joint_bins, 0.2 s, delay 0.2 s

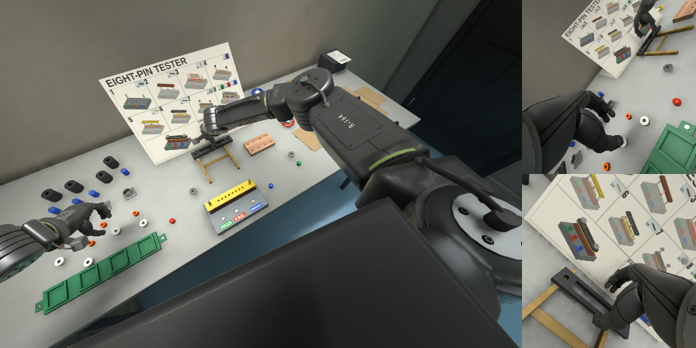R joints 81 13 -117 64 54 -38 69, 645 -44 857, 0 0 -100, 98 18 0, 45, tips 13 11 104, 20 68 106, 5 68 105, -8 34 55, -18 33 50. L joints 86 85 -114 131 38 -44 57, 414 296 937, 0 0 -100, -98 20 0, 30, tips 13 -18 105, 20 -61 106, 6 -60 106, -8 -33 55, -18 -33 50. Torso joints 779. Base. Camera 116 -26 1433, 47 -21 -86, -40 -92 0

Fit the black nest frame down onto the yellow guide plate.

123 126 128 122 126 131 127 141 128 128 128 128 128 128 128 128 128 128 128 128 128 128 128 128 128 128 128 128 128 128 96 128 128 128 128 128 128 128 128 128 128 128 128 128 128 128 128 128 128 128
